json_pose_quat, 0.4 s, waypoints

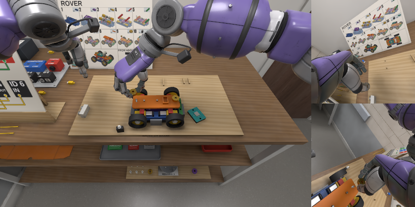R 493 71 940, 16 7 -98, -42 91 0, 16, tips 15 29 124, 24 59 126, 6 62 125, -10 43 55. L 553 228 976, 0 0 -100, -91 -41 0, 31, tips 15 -24 124, 24 -69 125, 6 -70 125, -10 -40 66. Base. Head 0 50. Camera 179 0 1255, 64 0 -77, 0 -100 0
{"right": {"position": [0.493, 0.071, 0.940], "rotation": [0.085, -0.213, 0.973, 0.020], "gripper": 0.016, "thumb": [0.015, 0.029, 0.124], "index": [0.024, 0.059, 0.126], "middle": [0.006, 0.062, 0.125], "ring": [-0.010, 0.043, 0.055]}, "left": {"position": [0.553, 0.228, 0.976], "rotation": [0.001, -0.840, 0.542, 0.000], "gripper": 0.031, "thumb": [0.015, -0.024, 0.124], "index": [0.024, -0.069, 0.125], "middle": [0.006, -0.070, 0.125], "ring": [-0.010, -0.040, 0.066]}, "base": [0.000, 0.000, 0.000], "head": [0.001, 0.874]}

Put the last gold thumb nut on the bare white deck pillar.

{"right": {"position": [0.496, 0.066, 0.916], "rotation": [0.084, -0.266, 0.960, 0.025], "gripper": 0.002, "thumb": [0.016, 0.039, 0.122], "index": [0.023, 0.052, 0.124], "middle": [0.006, 0.058, 0.124], "ring": [-0.010, 0.042, 0.056]}, "left": {"position": [0.553, 0.228, 0.975], "middle": [0.006, -0.069, 0.125], "ring": [-0.009, -0.040, 0.066]}}
